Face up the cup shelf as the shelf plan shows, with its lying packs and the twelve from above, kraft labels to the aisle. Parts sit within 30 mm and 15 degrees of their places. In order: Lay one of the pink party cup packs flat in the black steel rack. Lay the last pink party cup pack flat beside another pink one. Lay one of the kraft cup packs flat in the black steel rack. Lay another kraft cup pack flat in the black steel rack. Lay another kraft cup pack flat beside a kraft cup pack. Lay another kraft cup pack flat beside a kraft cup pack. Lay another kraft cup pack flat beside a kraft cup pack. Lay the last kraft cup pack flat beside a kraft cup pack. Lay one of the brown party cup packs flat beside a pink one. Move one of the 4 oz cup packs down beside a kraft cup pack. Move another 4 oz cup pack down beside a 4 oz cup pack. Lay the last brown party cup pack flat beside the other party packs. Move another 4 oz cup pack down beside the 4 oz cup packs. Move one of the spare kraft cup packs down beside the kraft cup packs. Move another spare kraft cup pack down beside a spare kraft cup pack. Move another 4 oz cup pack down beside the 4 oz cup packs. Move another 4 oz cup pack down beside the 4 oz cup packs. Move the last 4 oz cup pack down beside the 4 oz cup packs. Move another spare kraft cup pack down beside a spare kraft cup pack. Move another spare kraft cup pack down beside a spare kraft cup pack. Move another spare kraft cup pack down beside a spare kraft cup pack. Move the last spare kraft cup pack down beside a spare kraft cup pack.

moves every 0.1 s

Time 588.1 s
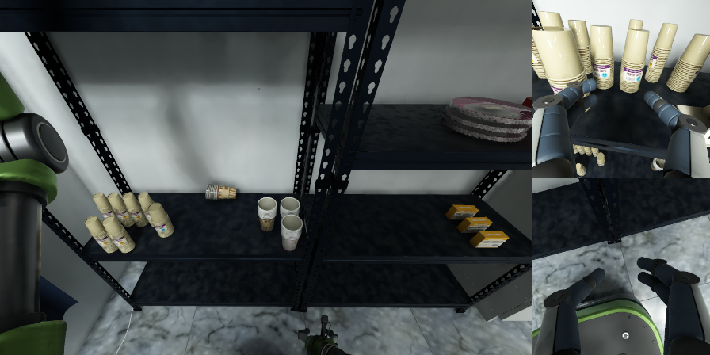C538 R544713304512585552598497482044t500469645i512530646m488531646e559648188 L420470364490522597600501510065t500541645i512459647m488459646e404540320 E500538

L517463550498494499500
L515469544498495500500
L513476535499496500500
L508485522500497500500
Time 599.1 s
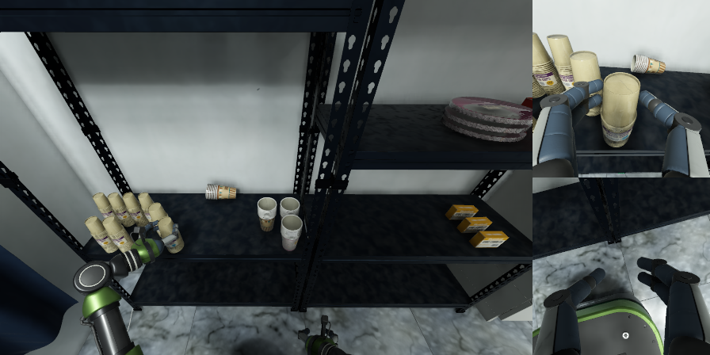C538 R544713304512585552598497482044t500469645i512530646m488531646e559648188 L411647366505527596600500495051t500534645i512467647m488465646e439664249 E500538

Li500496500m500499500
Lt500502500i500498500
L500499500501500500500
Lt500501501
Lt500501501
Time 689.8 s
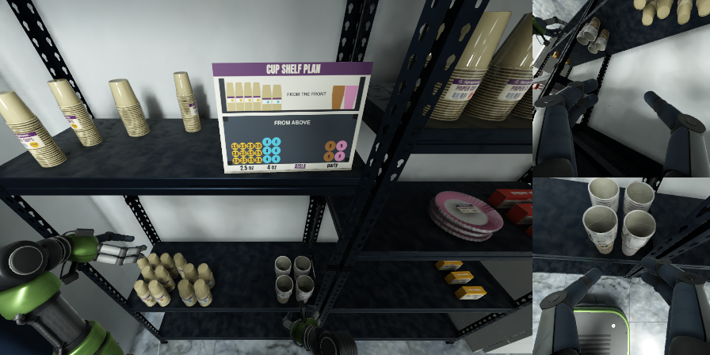C537 R533707319508576565598483508055t500463646i512535646m488536646e564649200 L406618335558566548426517566064t500541645i512460647m488460647e419653267 E500538

R549500455499514490500 L475438482517508503500
R546499458499513490500 L479437480516507504500
R539499463499512491500 L483435479514506505500
R531499470500509492500 L486434479513506506500
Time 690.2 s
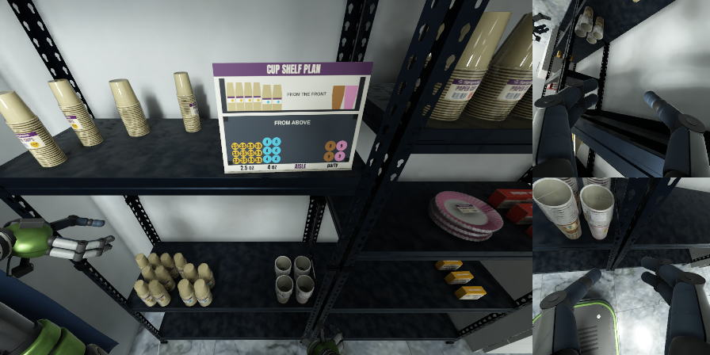C537 R549707304526575561596472494055t500463646i512535646m488536646e562640186 L398597329559559555432500573064t500541645i512460647m488460647e402645270 E500538

R520499481500506495500 L490433483511506506500
L493432489510506507500
L495432500508506507500
L497432511507507507500
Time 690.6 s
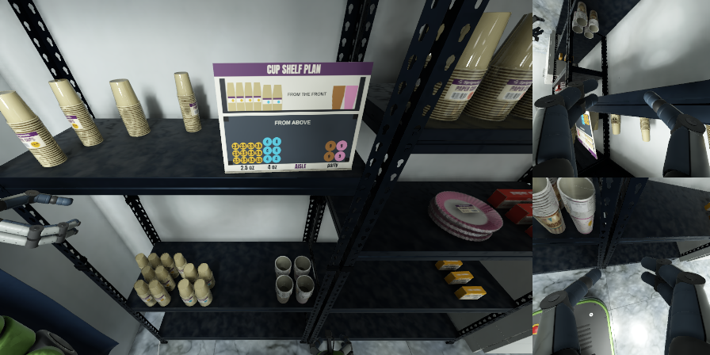C537 R554707300532573560594468489055t500463646i512535646m488536646e561637182 L395574325558557558438486577064t500541645i512460647m488460647e383630274 E500538

L499435522505507507500
L501438531504507506500
L501441538503506506500
L501443543502506506500
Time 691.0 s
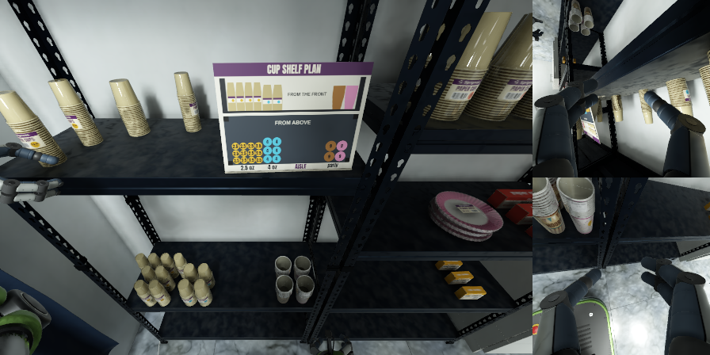C537 R554707300532573560594468489055t500463646i512535646m488536646e561637182 L394553334559559556446478581064t500541645i512460647m488460647e374610287 E500538

L500446546500506506500
L499448548499506507500
L496451550497505507500
L494454553496504507500
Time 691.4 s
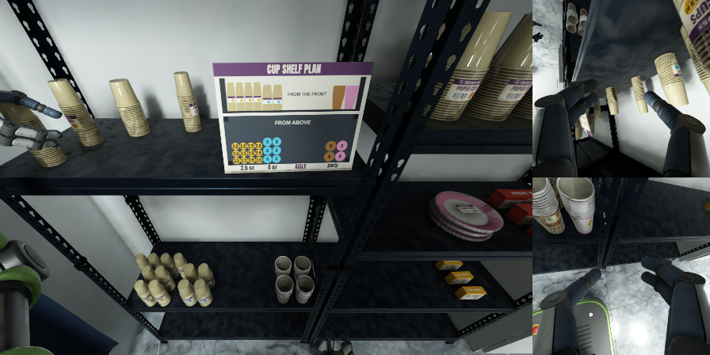C537 R554707300532574560594468489055t500463646i512535646m488536646e561637182 L393536350558564550454475585064t500541645i512460647m488460647e375590302 E500538

L493459556493504507500
L494464559491503507500
L497471563488503507500
L500478566486503507500
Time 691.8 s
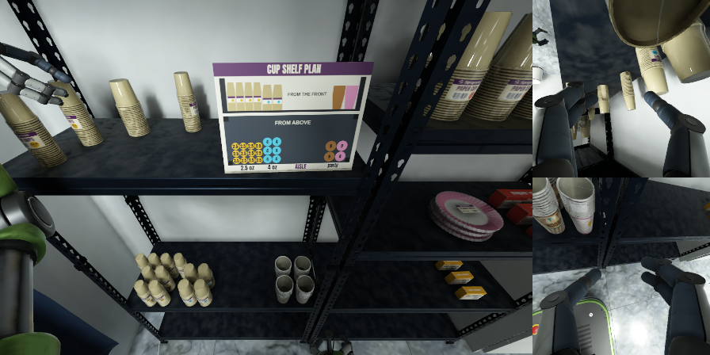C537 R554707300532573560594468489055t500463646i512535646m488536646e561637182 L391523370556573540460481590064t500541645i512460647m488460647e382568314 E500538

L504486567484503508500
L507492564484503508500
L508496555485502508500
L508499543488501507500
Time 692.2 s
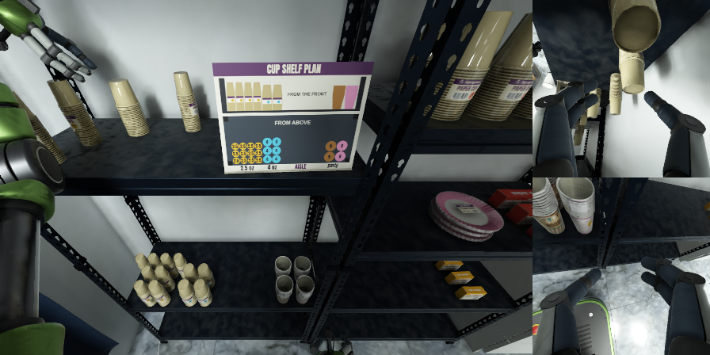C537 R554707299532574560594468489055t500463646i512535646m488536646e561637181 L392519391551583523466496594064t500541645i512460647m488460647e396545321 E500538

L506501526493500505500
L504501512
L501501504499499502500
hold
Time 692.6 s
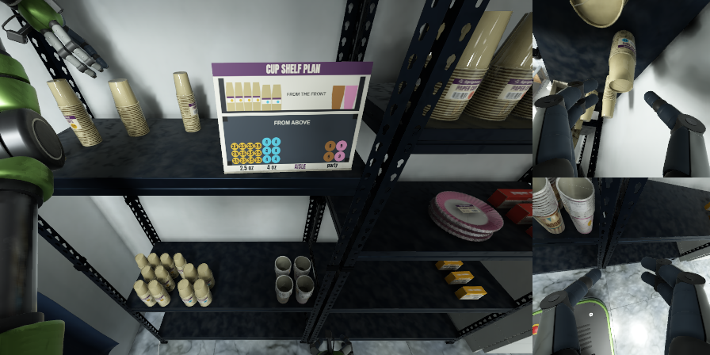C537 R554707299532574560594468489055t500463646i512535646m488536646e560637181 L393520398547587517466500594064t500541645i512460647m488460647e401535321 E500538

hold
L501499499500500500500
hold
R501500499
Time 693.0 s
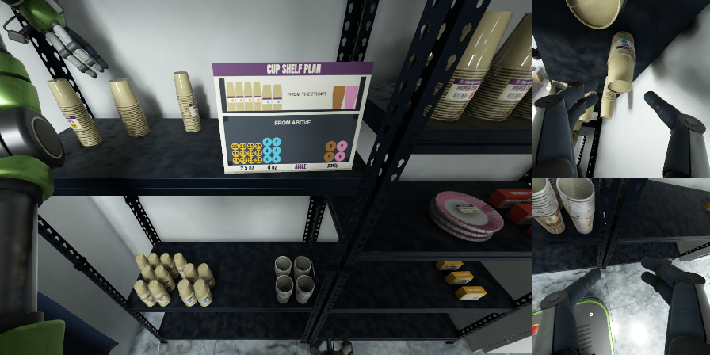C537 R554707299532574560594468489055t500463646i512535646m488536646e561637181 L393520398547587516466501594064t500541645i512460647m488460647e402534321 E500538

hold
L504503499
L508510500501500500500
L512517502
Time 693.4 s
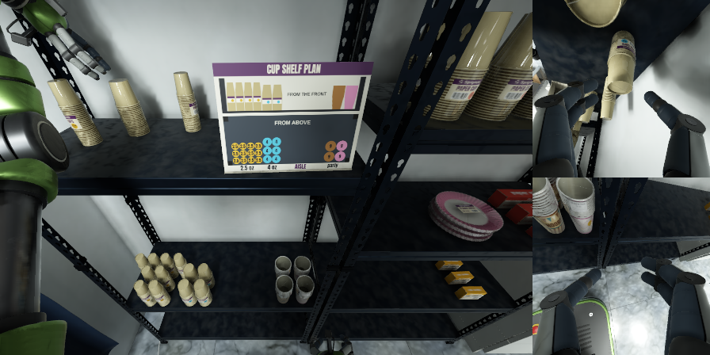C537 R554707299532574560594468489055t500463646i512535646m488536646e561637181 L395522399547587517466500594064t500541645i512460647m488460647e402536322 E500538

L514521503
L513520503
L512518502
L510514501t500495500i500505500m500505500
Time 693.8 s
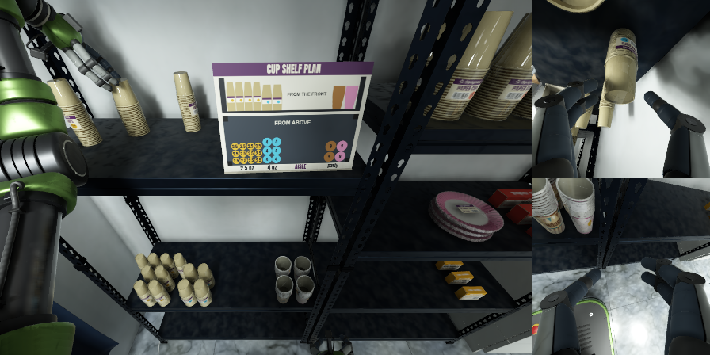C537 R554707299532574560594468489055t500463646i512535646m488536646e560637181 L398529400547587517466500594064t500541645i512460647m488460647e403547325 E500538

L508511500
L506508500t500499500i500501500m500501500
Lt500495500i500504500m500504500
Lt500499500i500501500m500501500
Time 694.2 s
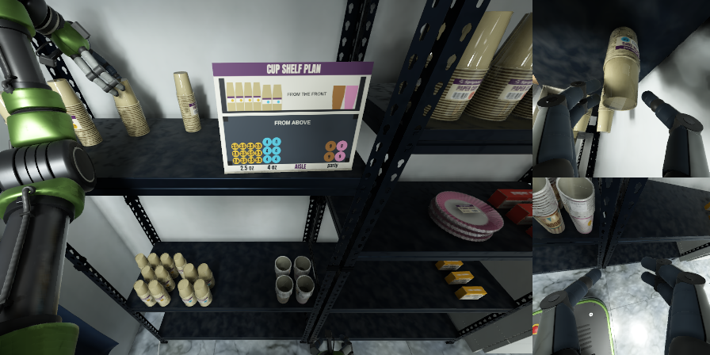C537 R554707299532574560594468489055t500463646i512535646m488536646e560637181 L400531400547587517466500594057t500538646i512463647m488463647e403551326 E500538

Lt500493499i500505499m500505499
Lt500497500i500503500m500503500
Lt500495500i500505500m500505500
Lt500496500i500505500m500504500
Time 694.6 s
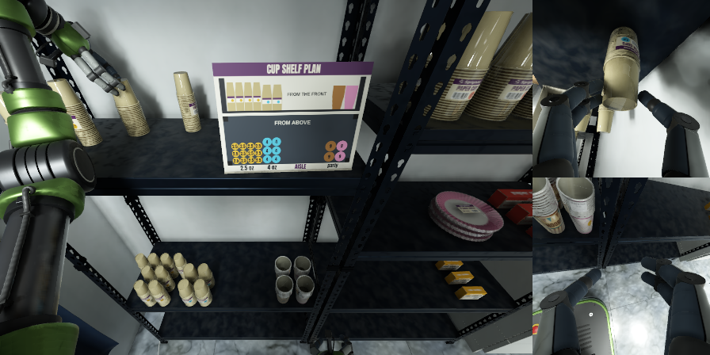C537 R554707299532574560594468489055t500463646i512535646m488536646e560637181 L400532400547587517466500594047t500532645i512468647m488468646e403551327 E500538

Lt500495500i500505500m500505500
Lt500501500i500500499m500505500
Lt500499500i500501500m500500501
Lt500493499i500505499m500503500
Lt500486497i500510498m500507498
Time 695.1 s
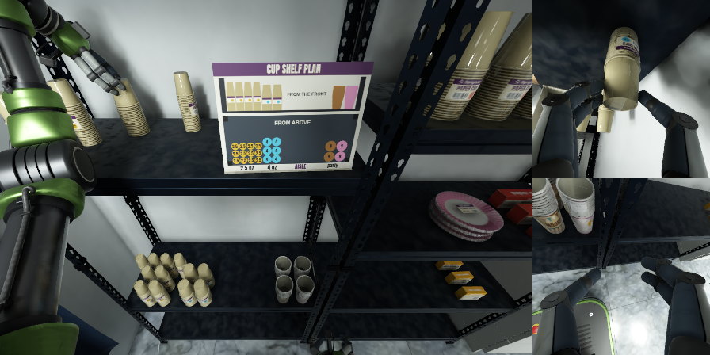C537 R554707299532574560594468489055t500463646i512535646m488536646e560637181 L400531401547587517466500594044t500531646i512469647m488470647e403551326 E500538

Lt500483495i500513497m500512497
Lt500485496
Lt500485496i500514497m500513497
Lt500486496
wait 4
L502498498
hold
hold
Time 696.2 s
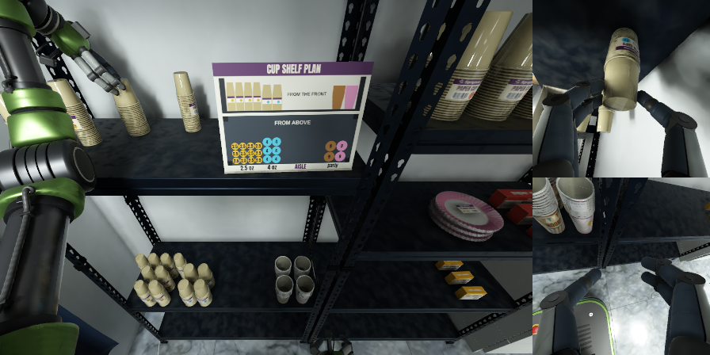C537 R554707299532574560594468489055t500463646i512535646m488536646e561637181 L400531400547587517466500594041t500528645i512470646m488471647e403551326 E500538

L501488496501500500500
L499478491502500499500
L496469477505500496500
L492466462508499492500
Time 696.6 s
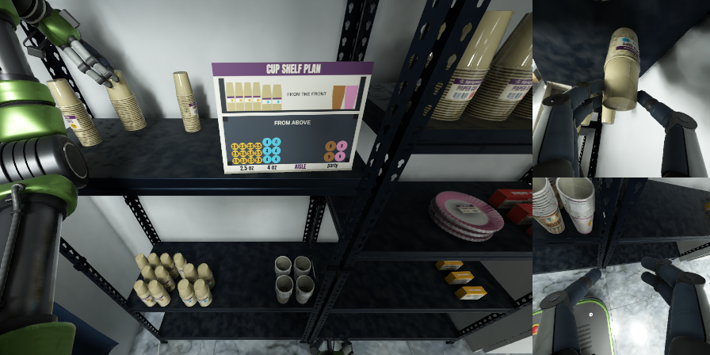C537 R554707299532574560594468489055t500463646i512535646m488536646e560637181 L399525396549585520466498594041t500528645i512470646m488471647e402548325 E500538

L490470446512499489500
L489478437514499487500
L491489430514499486500
L493497428513499485500
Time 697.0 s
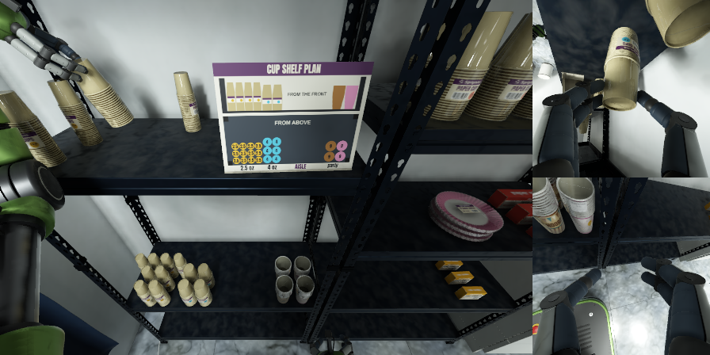C537 R554707299532574560594468489055t500463646i512535646m488536646e561637181 L396517377560572534463488592041t500528645i512470646m488471647e389557319 E500538

L496504426511499486500
L498508426509499487500
L500512427506499488500
L501514428504499489500
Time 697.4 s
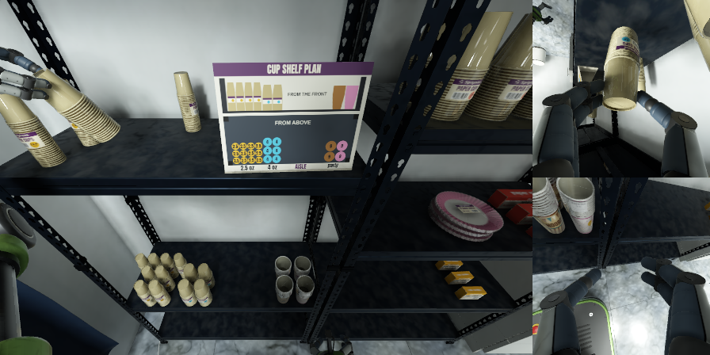C537 R554707299532574560594468489055t500463646i512535646m488536646e561637181 L394520353569559542458484590041t500528645i512470646m488471647e375573306 E500538

L502517429502498490500
L503519430501498490500
L504524432499497491500
L505530435498497491500
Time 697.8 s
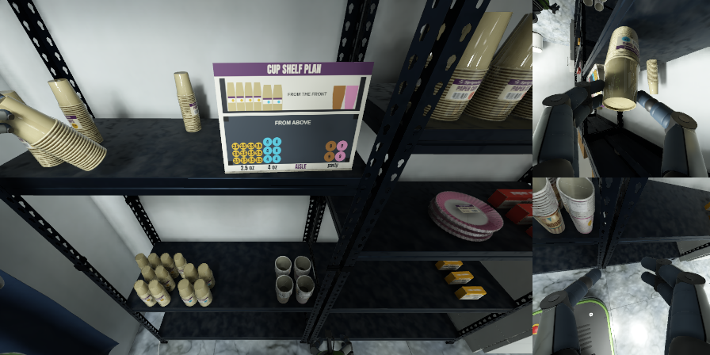C537 R554707300532574560594468489055t500463646i512535646m488536646e561637182 L395526333573551546454487588041t500528645i512470646m488471647e366585290 E500538

L506540443498496492500
L506549453497495492500
L506559468497494493500
L505565482497493493500
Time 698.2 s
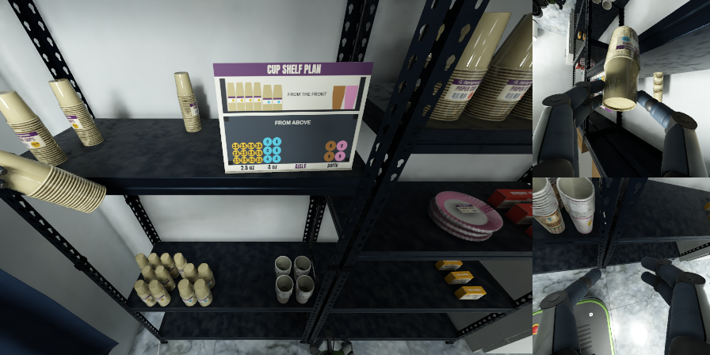C537 R554707300532574560594468489055t500463646i512535646m488536646e561637182 L396544316574545550447495584041t500528645i512470646m488471647e364602275 E500538

L506568496497492494500
L506569506497491494500
L506567515496490495500
L506565521495489495500
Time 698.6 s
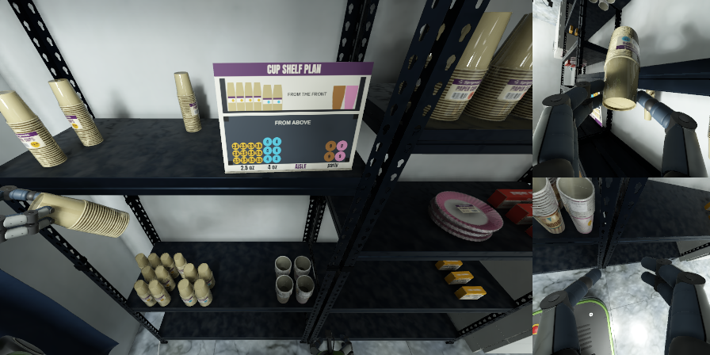C537 R554707300532574560594468489055t500463646i512535646m488536646e561637182 L397564318572542555439501579041t500528645i512470646m488471647e377626269 E500538

L507563527493488495500
L508561531491488495500
L509559535489487496500
L510558537488487496500
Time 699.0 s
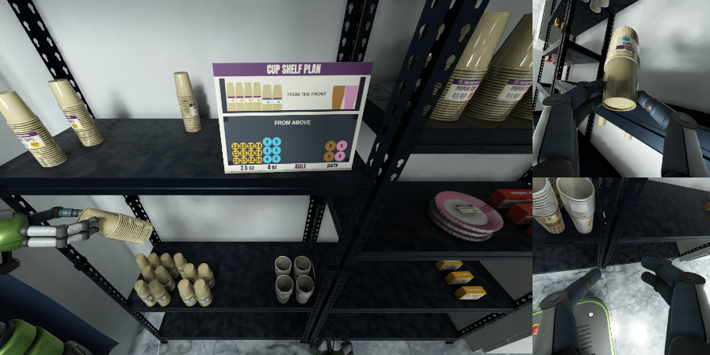C537 R554707300532574560594468489055t500463646i512535646m488536646e561637182 L400588330566544561428513568041t500528645i512470646m488471647e396642270 E500538

L510557538487486497500
L510556538486486497500
L511555538486486498500
L512555539486485498500
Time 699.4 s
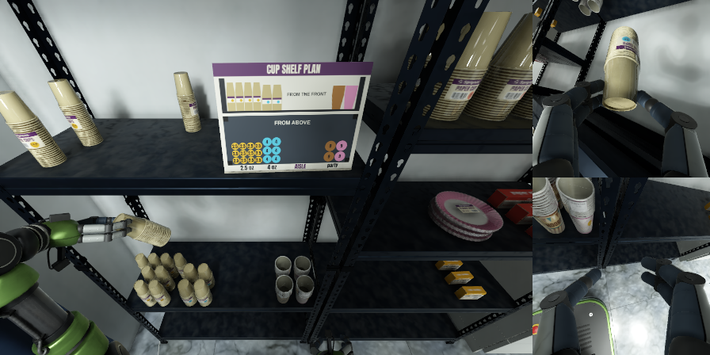C537 R554707300532574560594468489055t500463646i512535646m488536646e560637182 L403607343558552563419526553041t500528645i512470646m488471647e412649271 E500538

L513555539487485499500
L513556538488485500500
L514556537488485501500
L514556537489485501500
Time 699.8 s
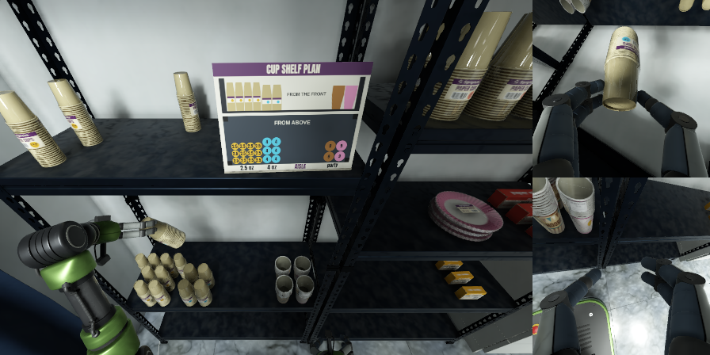C537 R554707300532574560594468489055t500463646i512535646m488536646e560637182 L407626356547561564412533534041t500528645i512470646m488471647e425654270 E500538

L515556536489485502500
L516557535489485502500
L518558533490484503500
L519558532490484504500
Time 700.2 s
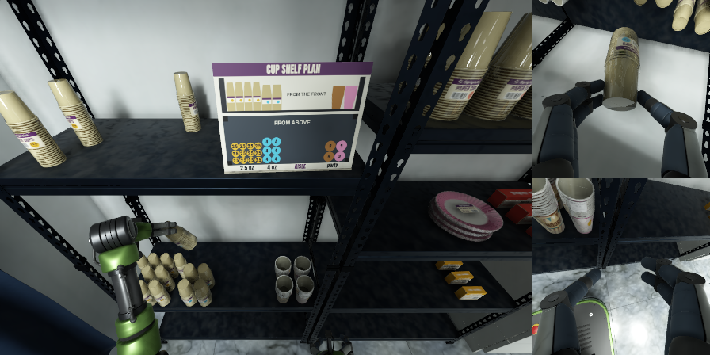C537 R554707300532574560594468489055t500463646i512535646m488536646e560637182 L412646369534570563407534513041t500528645i512470646m488471647e433655269 E500538

L520558531491484505500
L521559530491484505500
L522559528492484506500
L522559527492484507500
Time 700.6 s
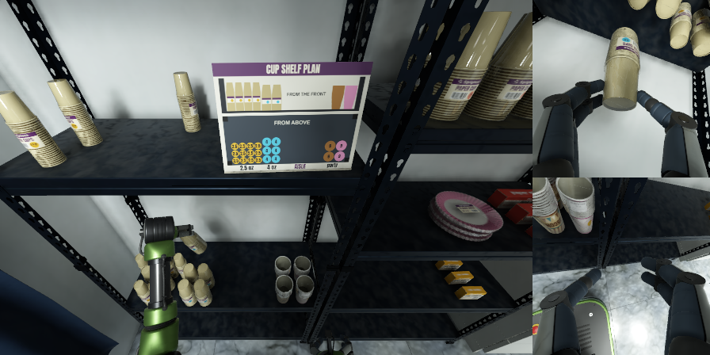C537 R554707300532574560594468489055t500463646i512535646m488536646e560637182 L418667379518578560404528492041t500528645i512470646m488471647e439656270 E500538

L523560524492484507500
L524561522492484508500
L525562519492484508500
L525562516492484509500
